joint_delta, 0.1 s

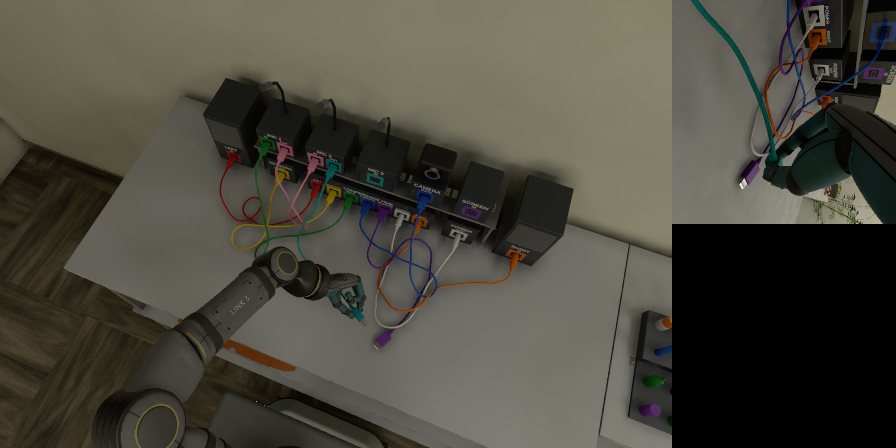R joints 90 -41 101 119 -10 50 34, 400 2 70, -38 -52 -76, 87 -47 -11, 1, tips 13 30 104, 13 49 105, 6 38 53. Torso joints 493. Base. Camera 162 -66 1000, 39 17 -91, 38 -93 -1

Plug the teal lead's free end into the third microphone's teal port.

R505628493441457554317499t501514495i503486494m500500500 B500500500
